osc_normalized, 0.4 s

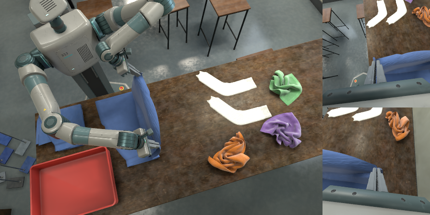R 802 62 160, 16 42 -89, 93 -36 0, 3. L 435 206 261, 16 42 -89, 93 -36 0, 4. Base. Camera 1048 -39 1238, -34 21 -91, 60 80 -4

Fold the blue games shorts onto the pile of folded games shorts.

[0.060, 0.158, 0.013, 0.152, -0.056, 0.001, 0.96, 0.104, 0.272, 0.011, 0.145, -0.057, 0.000, 1.00, 0.000, 0.000, 0.000]
